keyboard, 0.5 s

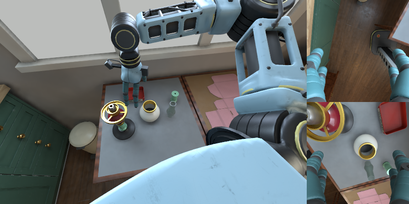R -68 363 302, 0 100 0, 20 0 98, 112, tips 18 -66 131, 19 66 131, -19 66 131, -19 -66 131. L -519 165 -70, 0 100 0, 88 0 47, 112, tips 19 66 131, 19 -66 131, -19 -66 131, -19 66 131. Base. Head -28 56. Camera 627, 0 83 56, 100 0 0

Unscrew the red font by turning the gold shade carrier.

R> a75 r3 s49 L> a1
